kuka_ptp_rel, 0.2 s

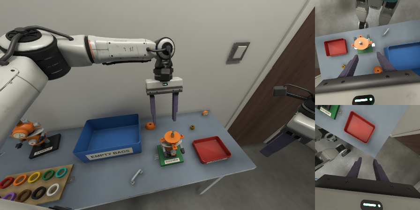R joints 120 63 -116 110 -77 87 -3, 421 -320 178, 0 0 -100, 71 -70 0, 45. L joints 108 20 -104 79 -56 89 -101, 452 60 201, -25 -11 -96, -39 92 0, 73. Torso joints 351. Base. Head 13 40. Camera 153 20 530, 75 17 -64, 23 -97 0

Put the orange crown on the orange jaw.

L: PTP_REL {A1 0.39, A2 3.42, A3 -2.25, A4 2.57, A5 -2.08, A6 -4.93, A7 12.34}
